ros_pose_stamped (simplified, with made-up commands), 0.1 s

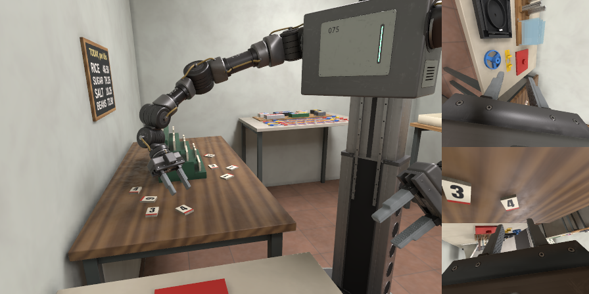R 578 -311 74, -7 70 -71, -100 -10 0, 48. L 492 265 150, 72 -39 -57, 35 -50 79, 47. Base. Camera 983 407 419, -61 -75 -25, -77 64 -4
right_pose: {position: {x: 0.5782, y: -0.3106, z: 0.0736}, orientation: {x: -0.685, y: 0.620, z: 0.285, w: 0.256}}
right_gripper: {position: 0.0479}
left_pose: {position: {x: 0.4919, y: 0.2649, z: 0.1501}, orientation: {x: 0.817, y: 0.341, z: 0.292, w: 0.363}}
left_gripper: {position: 0.0470}
base: {forward: 0.0000, left: 0.0000, turn_left: 0.000}

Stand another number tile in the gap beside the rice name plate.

right_pose: {position: {x: 0.5806, y: -0.3090, z: 0.0465}, orientation: {x: -0.684, y: 0.623, z: 0.281, w: 0.257}}
left_pose: {position: {x: 0.4916, y: 0.2647, z: 0.1503}, orientation: {x: 0.817, y: 0.341, z: 0.292, w: 0.363}}
